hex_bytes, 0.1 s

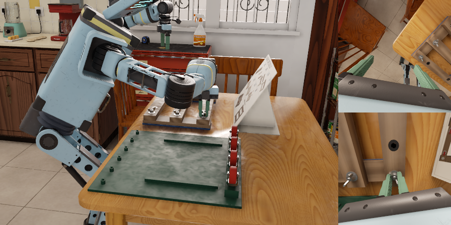R 157 517 1468, 0 100 0, 100 0 1, 16. L -18 318 2062, 0 100 0, 24 0 -97, 110. Base. Camera 1338, 1 33 94, 100 -2 0

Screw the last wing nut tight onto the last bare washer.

7FE7FB8038007FFA94ED9800800800800800800000800800800
